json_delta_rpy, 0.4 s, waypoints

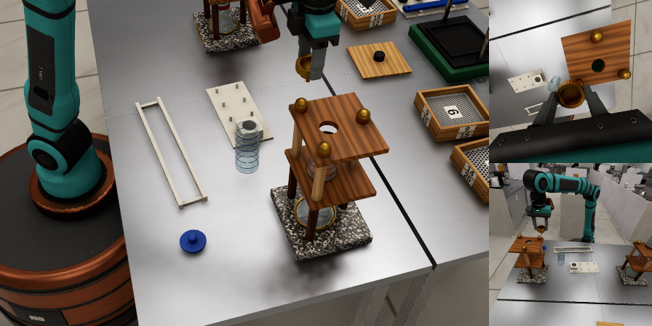R 424 -580 391, 0 0 -100, -35 -94 0, 49. Base. Camera -143 -1150 1008, 39 54 -75, 81 -59 0

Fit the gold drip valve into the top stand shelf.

{"arm": {"position": {"x": -11.0, "y": -77.6, "z": -25.2}, "rotation": {"roll": -0.3, "pitch": 0.0, "yaw": 0.0}, "grip": 0.34}, "base": {"forward": 0.0, "left": -0.1, "turn_left": 0.0}}
